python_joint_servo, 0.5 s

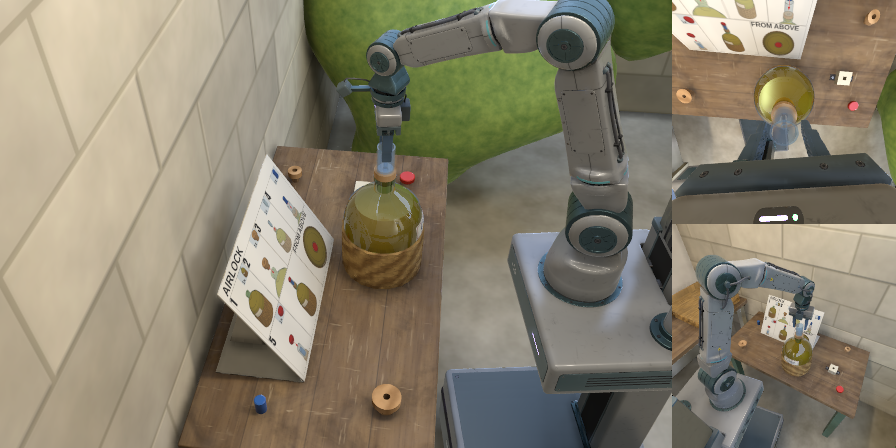R joints 19 13 -14 107 4 61 -35, 441 -231 1050, 0 0 -100, -1 -100 0, 48. Torso joints 499. Base. Camera 559 916 1952, -1 -72 -70, -100 3 -2
arm.servo_j([0.330, 0.228, -0.253, 1.860, 0.069, 1.057, -0.605])
arm.gripper.move(0.048)
torso.move(0.499)
base.move(0.000, 0.000, 0.000)

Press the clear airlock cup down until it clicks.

arm.servo_j([0.329, 0.212, -0.253, 1.825, 0.066, 1.114, -0.600])
arm.gripper.move(0.026)
